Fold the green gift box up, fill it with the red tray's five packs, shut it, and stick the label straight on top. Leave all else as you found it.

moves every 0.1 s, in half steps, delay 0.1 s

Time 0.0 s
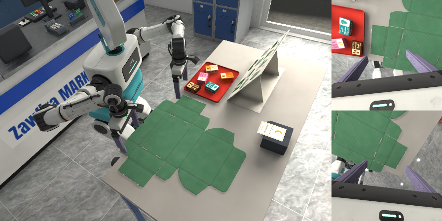C549 R437707394500600500468500405128e365663393 L496719474500600500468500405128e494668547

hold
R500496500 L500496500
R500488500e500488500 L500488500e500488500
R500476500e500476500 L500476500e500476500
R500466500e500466500 L500466500e500466500
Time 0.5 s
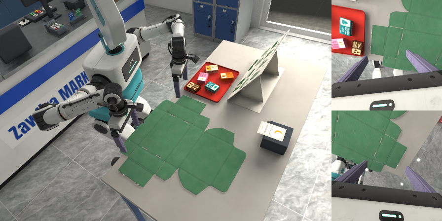C549 R436704393500600500468500405128e365660393 L496716474500600500468500405128e494666547

R500456500e500458502 L500458500e498460500
R500450500e502454502 L500450500e498456498
R500452500e500454502 L500452500e498456498
R500458500e500458500 L500458500e500458500
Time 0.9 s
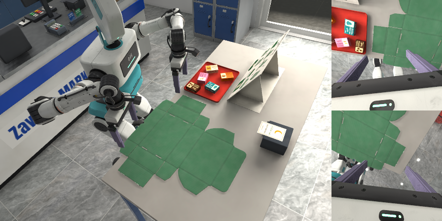C549 R436694394500600500468500405128e365650394 L496706474500600500468500405128e494656547

R500460500e500460500 L500460500e500460500
R500464500e500462500 L500462500e500462500
R500466500e500464500 L500464500e500462500
R500462500e500462500 L500462500e500462500
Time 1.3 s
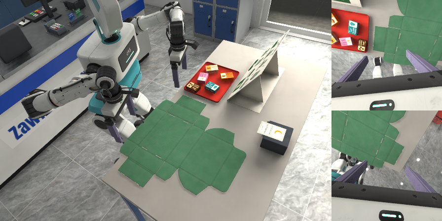C549 R436686394500600500468500405128e365642394 L496697474500600500468500405128e494648547

R500462500e500462500 L500462500e500462500
R500464500e500462498 L500464500e502464500
R500460500e500460498 L500460500e500460500
R500458500e500458500 L500460500e500458500
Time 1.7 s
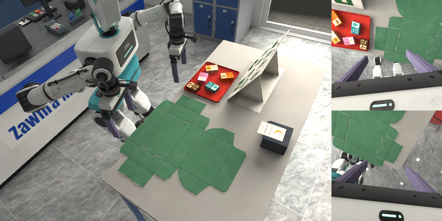C549 R436678394500600500468500405128e365636394 L496690474500600500468500405128e494642547

R500458500e500458500 L500460500e500458500
R500458500e500458500 L500458500e500458500
R500458500e500458500 L500458500e500458500
R500460500e500460500 L500458500e500458500
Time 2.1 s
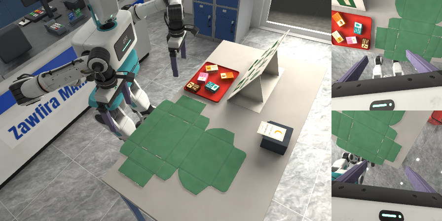C549 R436668394500600500468500405128e365624394 L496679474500600500468500405128e494630547

R500464500e500462498 L500464500e502462500
R500474500e498470496 L500474500e504468502
R500486500e498484498 L500488500e502480502
hold
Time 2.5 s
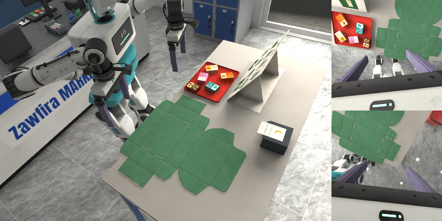C549 R436662394500600500468500405128e365618393 L496674474500600500468500405128e494623547

R500500500
hold
L500498500
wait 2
L496500498498498502500
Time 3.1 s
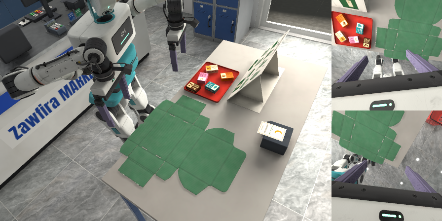C549 R436662394500600500468500405128e365618393 L496674474500600500468500405128e494623547

L492502494496494506500
L486502492494490510500
L480502487492488512500e506504508
L474502483490484516500e506502512
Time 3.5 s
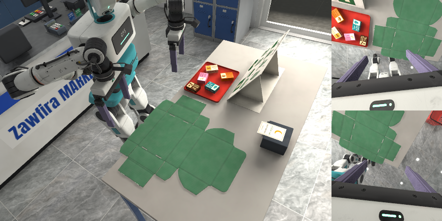C549 R436662394500600500468500405128e365618393 L493674473495600496473495404128e495624548

L469502479487478522500e508504514
L463500477487474528500e510510516
L457494475487470532500e509512518
L455486471487464538500e509510522
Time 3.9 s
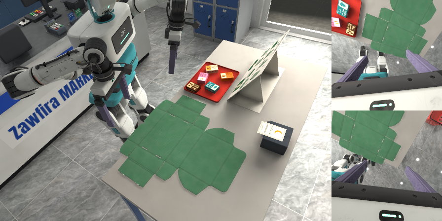C549 R436662394500600500468500405128e365618393 L485674467477596483496482402128e497626552

L453478467487460544500e511514526
L451470465487456550500e515520528
L451460465490452556500e513518530
L457448463494448562500e513520532
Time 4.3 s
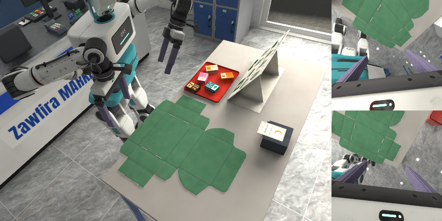C549 R436662394500600500468500405128e365618393 L474668459454581463536479409128e499629558

L465436463498446570500e513522534
L475426463500444576500e513522536
L491418466504444584500e511522542
L509408466507444592500
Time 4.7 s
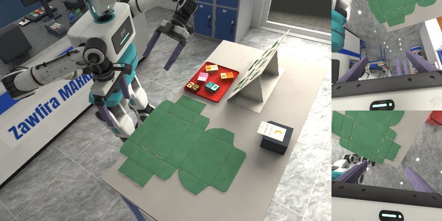C549 R436662394500600500468500405128e365618393 L469652451437549440574513434128e502633565

L531404471513444598500
L551406475517446607500e507526544
L575414482517450615500e505524548
L598424489519452621500e505530546
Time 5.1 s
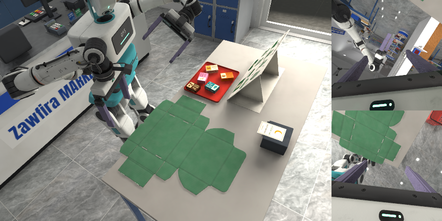C549 R436662394500600500468500405128e365618393 L479632446444508417557576469128e503638575

L620438497520456627500e503532546
L634456506518460635500e501534544
L638478514516464639500e499534542
L630498518512470636500e497528538
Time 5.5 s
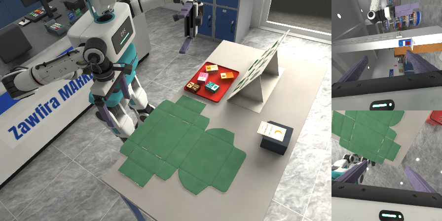C549 R436662394500600500468500405128e365618393 L507622447480481404470595488128e503645584

L610514517508476630500e497526528
L584530514507482622500e497524520
L560544510507488616500
L540558507507492614500
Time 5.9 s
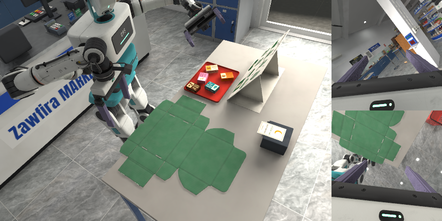C549 R436662394500600500468500405128e365618393 L527628450512485402407532483128e503649589

L520574507511494612500e500526508
Re500502500 L498584510515498608500e498522510
L476594513519500605500e498514510
L457602523527498601500e496512516
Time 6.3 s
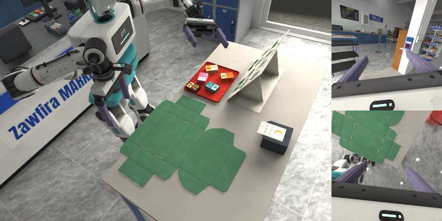C549 R436662394500600500468500405128e365618393 L528643452519506402410462480128e502653591

L449602537538496583500e495504518
L458594555546494553500e495490520
L476584569549492525500e495482522
L492568580550492509500e493476524
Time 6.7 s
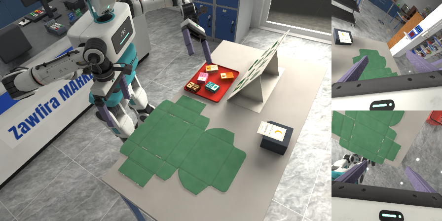C549 R436662394500600500468500405128e365618393 L518667464513546412443431456128e501653596

L503560590548490501500e493478518
L511550594546490495500e493482518
L515540596544488493500e494482516
L515532596542486495500
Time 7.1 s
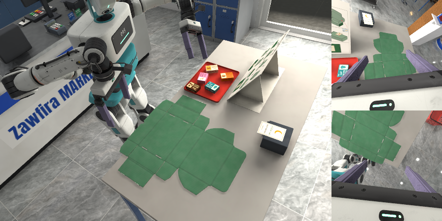C549 R436662394500600500468500405128e365618393 L519678484519572434448450430128e499649601

L515526596540486495500
L515518594536486495500e492482516
L513512588534486495500e494488514
L512506582530488495500e494488512
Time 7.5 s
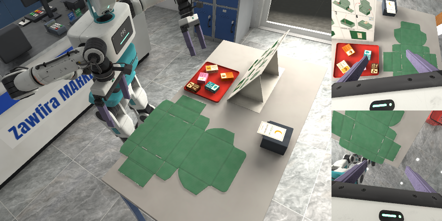C549 R436662394500600500468500405128e365618393 L522683505527587458456473415128e497646605

L510500576528488495500e496488508
L508500570524488495500
L506498562520490495500
L504496554518490497500
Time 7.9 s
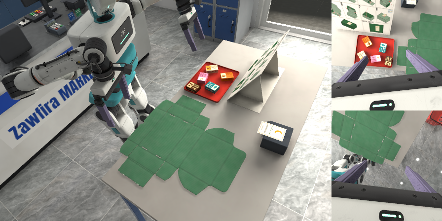C549 R436662394500600500468500405128e365618393 L523683520533591477463490408128e496644608

L503496542516492498500
L501498532512494498500
L501496524508496498500
L502498516506496498500
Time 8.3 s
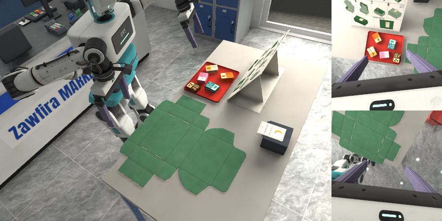C549 R436662394500600500468500405128e365618393 L523682528535593487467499406128e495642609

hold
L500500500
hold
hold
hold
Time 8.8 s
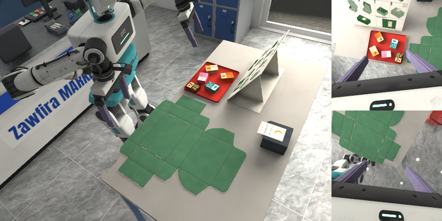C549 R436662394500600500468500405128e365618393 L523682529536593488468500405128e495642608

hold
R500504498500502498500
R498508494502506498500
R496514490504508496500
R494520488504510496500e486526494
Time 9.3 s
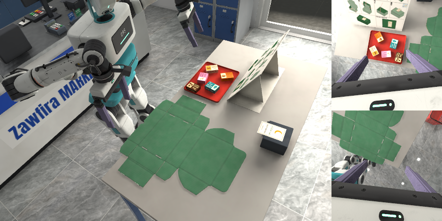C549 R436664392502600502464502407128e364621392 L523682529536593488468500405128e495642608

R496526486506512494500e484530494
R500530488506514492500e486540490
R504536490508516492500e490550486
R508542494510514492500
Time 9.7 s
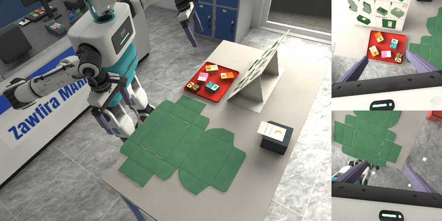C549 R436670390507600506455509411128e361630389 L523682529536593488468500405128e495642608

R516546498510514492500
R526548505508512492500e510560484
R538548515508510494500e523566481
R547548523510506494500e535566481
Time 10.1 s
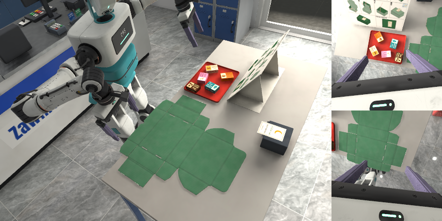C549 R440679390513598512449517416128e361640387 L523682529536593488468500405128e495642608

R555544532508502494500e542562483
R565536542504500492500e556562484 Le502508498
R573528550502498492500e564544486
R576520554500494494500e570526488
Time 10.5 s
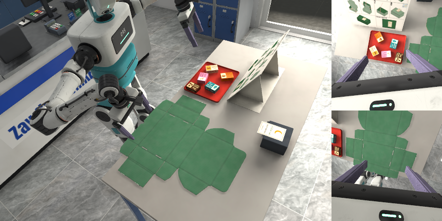C549 R455689400519597517449525418128e375657382 L523682529536593488468500405128e496643608

R576510560496492494500e574518492
R574502564492492492500e578510496
R570498564488490492500e576498500
R566492562486490492500e576486504
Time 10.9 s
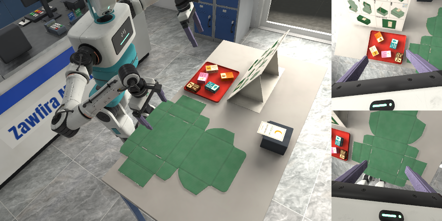C549 R471690413522597513455522413128e393659382 L523682529536593488468500405128e496643608

R560486560484490492500e576482508
R554484556482490489500e568476510
R547482549482492489500e560466512
R539480543482492491500e550464513
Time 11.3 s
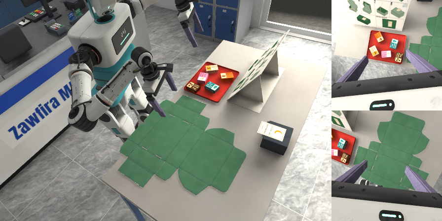C549 R483687426528596502462512408128e409653384 L524682529536593488468500405128e496643608

R533482537484494492500e544462515
R527484529484496492500e534466513
R521484523486496492500e528472513
R517488519490496494500e520474511
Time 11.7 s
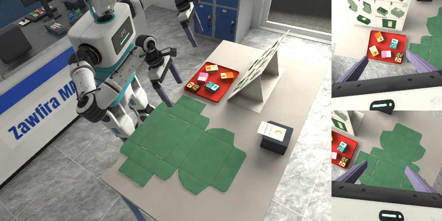C549 R490683432534594491466503406128e418645387 L524682529536593488468500405128e496643608

R512492512492496496500
R508494506
hold
R500500500500500500500
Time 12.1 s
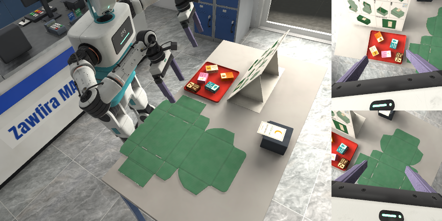C549 R491682434535593488468500405128e420643389 L523682529536593488468500405128e496643608

hold
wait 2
B495500495
B485500485
B472501472
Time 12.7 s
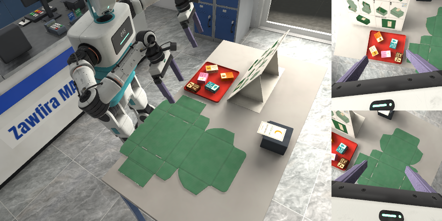C549 R488683433535593487466500406128e415643389 L522683527535593488466500406128e495643607

R494496500 B460501460
R494498500 L496498500 B451502451
L498498498500502500500 B444503444
R498498500 B439504438
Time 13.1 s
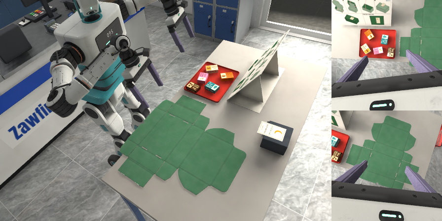C549 R455682428533593483453500412128e377643395 L502682517533593483453500412128e487643600

B437504436
B437504436
B440503439
B446503445
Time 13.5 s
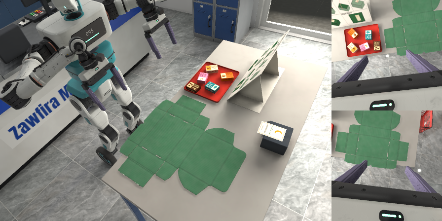C549 R411682430529593477437500422128e328643413 L474682508529593477436500423128e476643592

B454502453
B464501463
L502502500 B476501475
R504502498 B488501487
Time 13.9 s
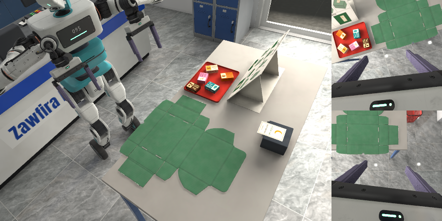C549 R385682436527593473428500430128e301643428 L457682505526593473428500431128e469643588

L506502500 B500500492
R506502498 B513499485
R502504496 B524499470
L500504494 B534499455
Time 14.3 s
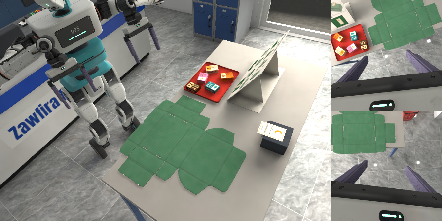C549 R382682430525593472425500434128e298643427 L457682496525593472424500435128e473643579

R498502498 B543498443
B549497435
L498500496 B553496430
R498502498 B554496429
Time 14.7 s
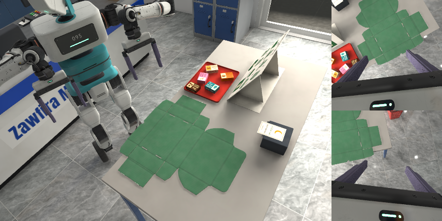C549 R372682411520593468415500447128e290643422 L457682463520593468415500448128e484643549

B552497431
B547497436
R500498502 B541498445
B533498457
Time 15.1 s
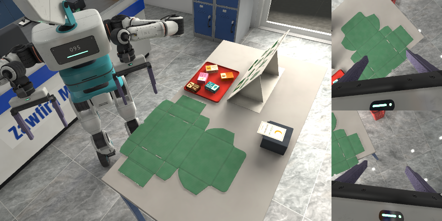C549 R354682388512593465406500467128e274643417 L448682420512593465405500468128e494643491

B522499471
R502498502 L502498504 B510500486
L504498506 B505500501
B509500515
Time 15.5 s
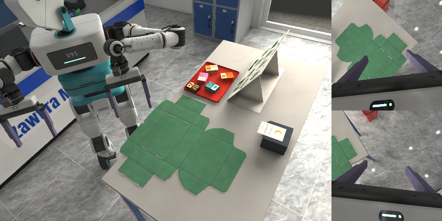C549 R349682382511593464404500472128e271643415 L445682410510593464404500473128e495643478

R502500500 B518501529
R504504494 L502504496500498500500 B527501542
R506502496 B535502553
B541502561
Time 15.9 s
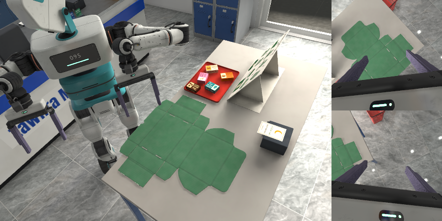C549 R368682371515593466408500461128e287643394 L460682410515593465408500461128e501643484

L502500500 B546503568
B548503572
R502500500 B549503574
L502500502 B547503573
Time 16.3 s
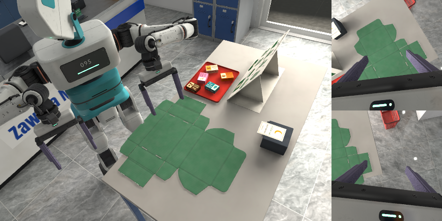C549 R406682356522593470418500442128e322643361 L487682414522593470419500442128e511643495

B545503569
B541503563
B535502554
L498500500 B528501543
